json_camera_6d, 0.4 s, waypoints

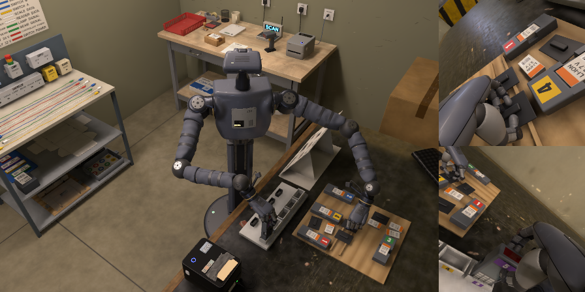R 217 334 1656, 17 80 58, 77 26 -59, 35, tips 15 21 124, 22 71 125, 6 71 125, -10 42 57, -22 41 52. L 635 389 1788, -1 73 68, 60 -55 59, 8, tips 17 -31 107, 18 -64 108, 6 -43 74, -10 -40 66, -21 -39 59. Base. Camera 2362, -4 -75 -66
{"right": {"position": [0.217, 0.334, 1.656], "rotation": [0.617, -0.541, 0.571, 0.768, 0.258, -0.586], "gripper": 0.035, "thumb": [0.015, 0.021, 0.124], "index": [0.022, 0.071, 0.125], "middle": [0.006, 0.071, 0.125], "ring": [-0.010, 0.042, 0.057], "little": [-0.022, 0.041, 0.052]}, "left": {"position": [0.635, 0.389, 1.788], "rotation": [-0.802, -0.411, 0.433, 0.597, -0.546, 0.588], "gripper": 0.008, "thumb": [0.017, -0.031, 0.107], "index": [0.018, -0.064, 0.108], "middle": [0.006, -0.043, 0.074], "ring": [-0.010, -0.040, 0.066], "little": [-0.021, -0.039, 0.059]}, "base": [0.000, 0.000, 0.000]}

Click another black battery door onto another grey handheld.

{"right": {"position": [0.215, 0.301, 1.640], "rotation": [0.546, -0.602, 0.582, 0.805, 0.185, -0.564], "gripper": 0.046, "thumb": [0.015, 0.017, 0.124], "index": [0.023, 0.077, 0.125], "middle": [0.006, 0.076, 0.125], "ring": [-0.010, 0.042, 0.064], "little": [-0.021, 0.040, 0.058]}, "left": {"position": [0.636, 0.389, 1.788], "rotation": [-0.803, -0.409, 0.434, 0.596, -0.546, 0.588], "gripper": 0.002, "thumb": [0.017, -0.032, 0.107], "index": [0.018, -0.057, 0.108], "middle": [0.006, -0.044, 0.073], "ring": [-0.010, -0.040, 0.066], "little": [-0.021, -0.039, 0.059]}, "base": [0.000, 0.000, -0.001]}
